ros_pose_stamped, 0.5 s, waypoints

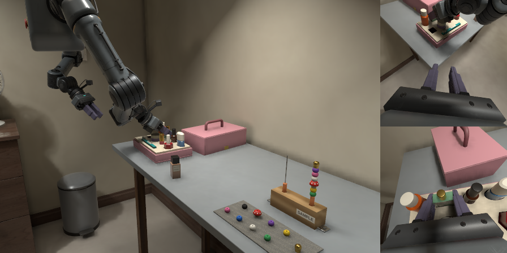R 422 -80 71, 77 5 -64, 7 -100 0, 44. L 141 103 147, 50 -54 -68, -73 -68 0, 29. Base. Camera -67 -1310 453, 43 87 -26, 90 -44 -1
right_pose: {position: {x: 0.4222, y: -0.0797, z: 0.0705}, orientation: {x: -0.904, y: -0.032, z: -0.427, w: 0.014}}
right_gripper: {position: 0.0435}
left_pose: {position: {x: 0.1414, y: 0.1027, z: 0.1475}, orientation: {x: 0.839, y: -0.365, z: 0.370, w: 0.160}}
left_gripper: {position: 0.0288}
base: {forward: 0.0000, left: 0.0000, turn_left: 0.000}

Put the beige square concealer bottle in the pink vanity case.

right_pose: {position: {x: 0.4186, y: -0.0805, z: 0.0862}, orientation: {x: -0.903, y: -0.032, z: -0.427, w: 0.013}}
right_gripper: {position: 0.0585}
left_pose: {position: {x: 0.1412, y: 0.1029, z: 0.1472}, orientation: {x: 0.842, y: -0.362, z: 0.369, w: 0.157}}
base: {forward: 0.0001, left: 0.0000, turn_left: 0.000}
